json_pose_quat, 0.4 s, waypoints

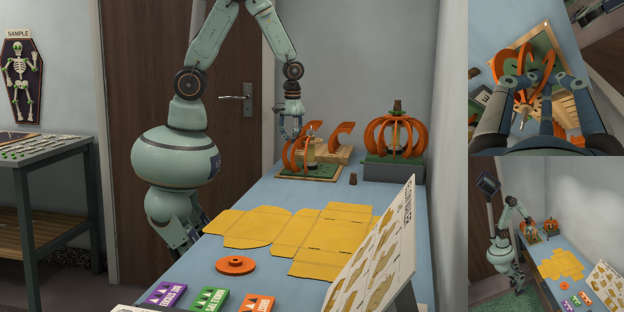R 343 35 914, 0 -2 -100, -36 93 -2, 7, tips 0 -14 146, 7 7 145, -9 7 145. Base. Camera 447 -1857 1307, -16 96 -24, 99 17 -1
{"arm": {"position": [0.343, 0.035, 0.914], "rotation": [0.004, 0.182, -0.983, 0.011], "gripper": 0.007, "thumb": [0.000, -0.014, 0.146], "index": [0.007, 0.007, 0.145], "middle": [-0.009, 0.007, 0.145]}, "base": [0.000, 0.000, 0.000]}

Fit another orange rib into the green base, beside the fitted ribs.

{"arm": {"position": [0.349, 0.044, 0.947], "rotation": [0.003, 0.169, -0.986, 0.011], "gripper": 0.017, "thumb": [0.000, -0.017, 0.146], "index": [0.014, 0.009, 0.146], "middle": [-0.014, 0.009, 0.146]}}
